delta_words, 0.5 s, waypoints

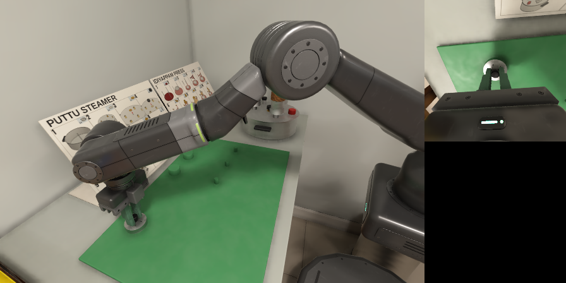R -220 432 367, 0 100 0, 40 0 92, 16. Base. Camera 468, -2 50 86, 100 4 0

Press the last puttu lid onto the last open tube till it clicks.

R right 33 up 56 away 32 tipleft 1 close 16 B500500500
